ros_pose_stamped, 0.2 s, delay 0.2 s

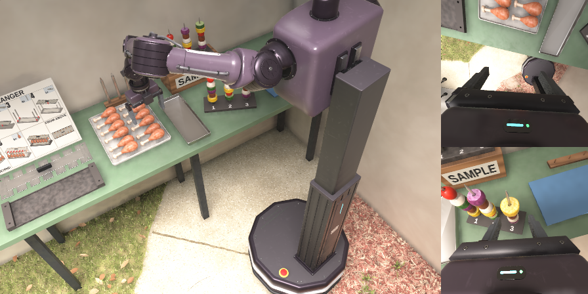R 442 -72 164, 66 -23 -71, -33 -95 0, 59. L 452 431 293, 0 0 -100, 0 -100 0, 110. Base. Camera -533 803 1245, 54 -37 -76, -63 -77 -7
right_pose: {position: {x: 0.4424, y: -0.0725, z: 0.1638}, orientation: {x: 0.913, y: -0.153, z: 0.374, w: 0.061}}
right_gripper: {position: 0.0589}
left_pose: {position: {x: 0.4518, y: 0.4306, z: 0.2927}, orientation: {x: 1.000, y: 0.000, z: -0.001, w: 0.001}}
left_gripper: {position: 0.1100}
base: {forward: 0.0000, left: 0.0000, turn_left: 0.000}

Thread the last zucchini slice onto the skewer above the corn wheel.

right_pose: {position: {x: 0.4026, y: -0.1539, z: 0.1456}, orientation: {x: 0.899, y: -0.218, z: 0.370, w: 0.090}}
right_gripper: {position: 0.0539}
left_pose: {position: {x: 0.4515, y: 0.4301, z: 0.2930}, orientation: {x: 1.000, y: 0.000, z: -0.001, w: 0.001}}
